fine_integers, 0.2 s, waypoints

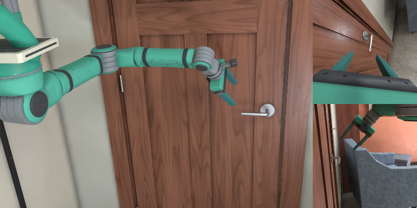R 657 -558 1057, 62 -33 -71, -75 0 -66, 90. Camera -746 -677 1602, 88 29 -38, 28 -96 -8
65691,-55770,105709,-17700,20134,-10385,9003

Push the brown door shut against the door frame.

done
